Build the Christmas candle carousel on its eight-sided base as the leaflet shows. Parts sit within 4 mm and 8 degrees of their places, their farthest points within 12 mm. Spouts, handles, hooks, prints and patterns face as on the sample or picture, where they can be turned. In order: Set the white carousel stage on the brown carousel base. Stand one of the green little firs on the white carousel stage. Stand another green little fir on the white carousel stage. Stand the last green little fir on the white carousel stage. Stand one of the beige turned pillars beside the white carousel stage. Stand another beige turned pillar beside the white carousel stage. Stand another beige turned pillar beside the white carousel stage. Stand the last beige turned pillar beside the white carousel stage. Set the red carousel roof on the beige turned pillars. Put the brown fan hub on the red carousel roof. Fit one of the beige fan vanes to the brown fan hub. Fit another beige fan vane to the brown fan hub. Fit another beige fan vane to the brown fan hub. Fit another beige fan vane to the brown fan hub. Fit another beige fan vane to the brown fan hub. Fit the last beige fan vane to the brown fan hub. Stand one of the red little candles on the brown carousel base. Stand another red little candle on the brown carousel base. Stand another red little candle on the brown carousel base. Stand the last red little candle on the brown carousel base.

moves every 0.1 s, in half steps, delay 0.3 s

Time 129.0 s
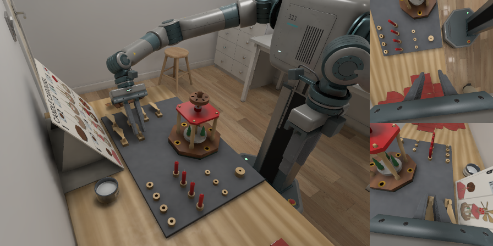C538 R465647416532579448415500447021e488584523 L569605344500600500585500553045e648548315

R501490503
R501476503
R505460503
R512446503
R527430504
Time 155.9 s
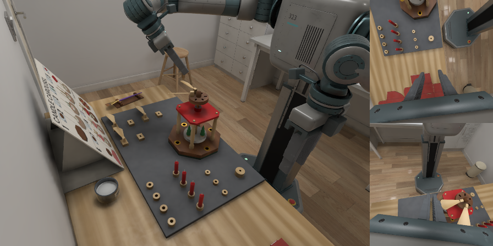C538 R506597449558581513527497404007e483550523 L569605344500600500585500553045e648548315

R519466429498450499500e540418366
R508472424497450501500e548428359
R501476420497450501500e560430358
R497482419497450501500e567446357
R496492420497452501500e566472363
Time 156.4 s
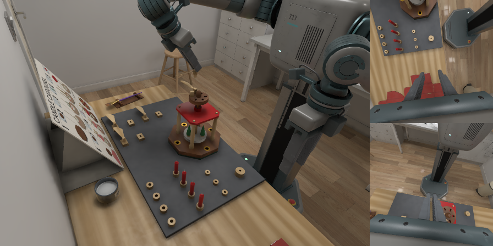C538 R515589438551580532558496419007e487533502 L569605344500600500585500553045e648548315

R496502420497456501500e563502375
R497518432497466501500e551522394
R497536447499476502500
R499546466500486500500
R499544484
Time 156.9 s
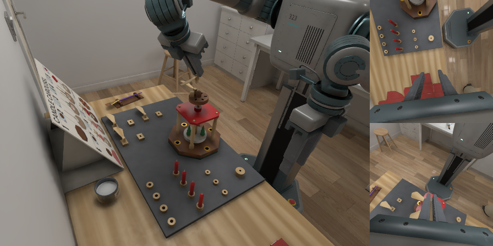C538 R515586423539580545580495440007e499523476 L569605344500600500585500553045e648548315

R500534496
R502520501497498501500
R503508504
hold
hold
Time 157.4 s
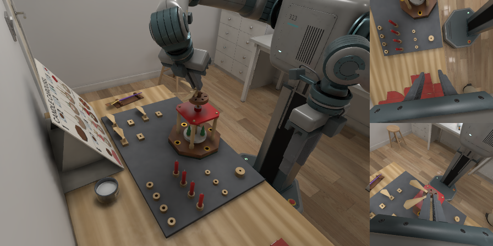C538 R514593414532580550588494452007e504529465 L569605344500600500585500553045e648548315

hold
hold
hold
R500498504
R499498506
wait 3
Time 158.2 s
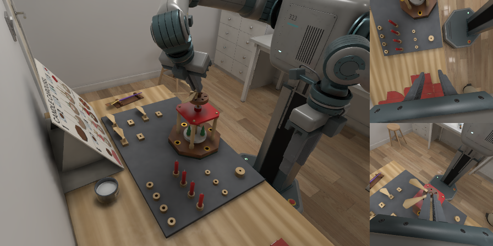C538 R514595414532581550588494453007e504530465 L569605344500600500585500553045e648548315

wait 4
R502502505
R502506505501500498500
R503510508
R502512505
R503510504502498501500
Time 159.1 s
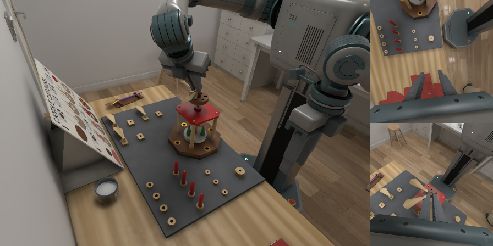C538 R514595414532581550588494453007e503530466 L569605344500600500585500553045e648548315

R504508502505498503500
R506506501509500504500
R506506501511500505500
R504506500509500504500
hold
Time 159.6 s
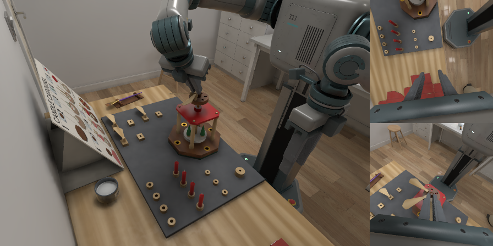C538 R514597414531580551588495453007e503531465 L569605344500600500585500553045e648548315

R503502504503500504500
hold
R502500505
hold
hold
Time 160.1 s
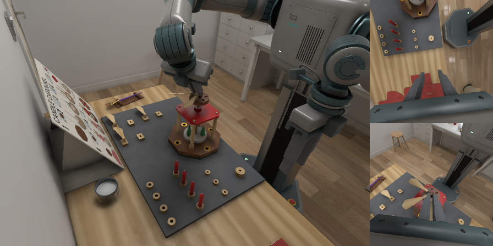C538 R515598414530578555588499453007e506533461 L569605344500600500585500553045e648548315

R500504504
R502508505
R502512505
R502514505
R502516505
R502516505
R502516505
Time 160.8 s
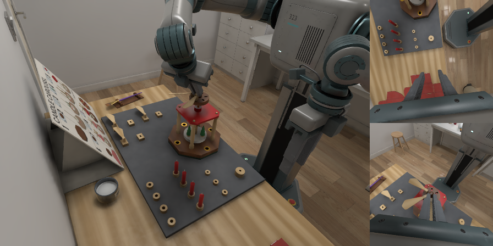C538 R515599414529578555588500453007e506533461 L569605344500600500585500553045e648548315

R502518505
hold
R500498504500500500500
hold
R500498504
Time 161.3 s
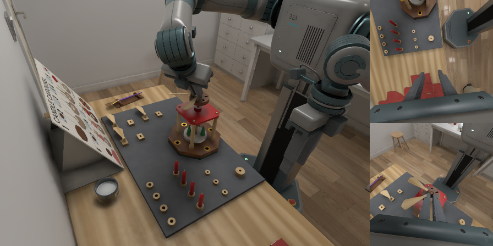C538 R515600414529578556588500453007e506534460 L569605344500600500585501553045e648548315

hold
hold
hold
hold
hold
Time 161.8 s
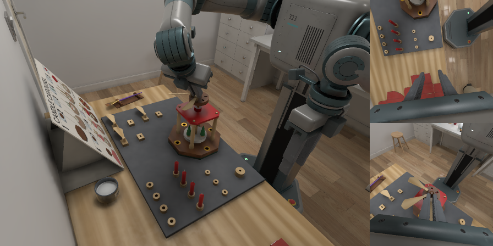C538 R515600414529578556588500453007e506534461 L569605344500600500585500553045e648548315

R500498504498500499510
R502498505498500499505
R502496505 L502498501
R502484505e509484491 L505500494
R500472504e513470491 L508500484
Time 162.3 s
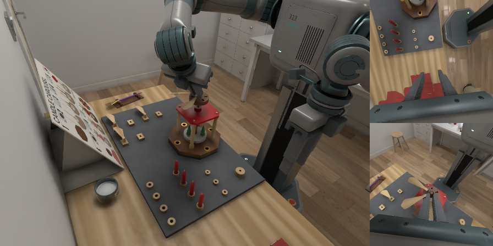C538 R515600414529578556588500453017e506534461 L569605344500600500585500553045e648548315

R490464511500502500500e510466498 L507494490
R478466518500508500500 L502484501
R463476531500518500500 L497480514
R451486541500528500500 L493480519
R447494545500538500500 L495496515
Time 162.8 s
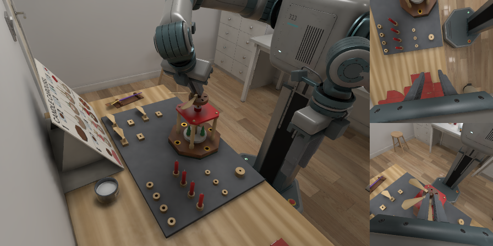C538 R515597414530578555588500453012e506530461 L570605342500600500585500553045e650548315

R446498543500546500500 L497512510
R450502540500550500500 L502516505
R451504536499552502500
R448508535499552502500
R444510533499554502500e469514559
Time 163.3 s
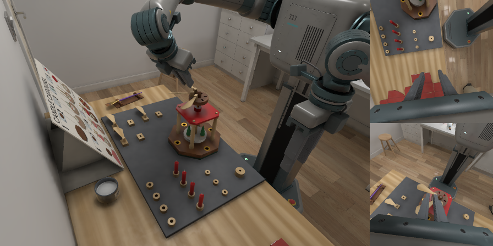C538 R506594421540578549578500437012e501528470 L569604344500600500585501553045e648547315

R441514529500554500500e474518550
R442518523498552499500
R442524519500552500500
R440526513499552502500
R440530509499552502500
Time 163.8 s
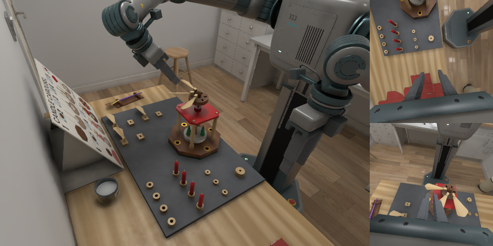C538 R495596427554578531550500414012e493531484 L569605344500600500585500553045e649548315

R440530504499552502500
R439534502499552502500
R441536498500552500500 L501498503
R440538495500552500500
R440538491499552502500
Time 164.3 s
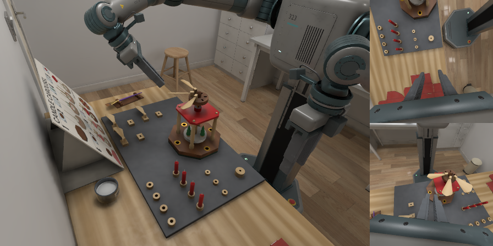C538 R484600429561578512520500402012e489535493 L569605344500600500585500553045e649548315

R441540489499552502500
R441540489499554502500
R442544487499554502500
R443544486499554502500
R443546484499552502500
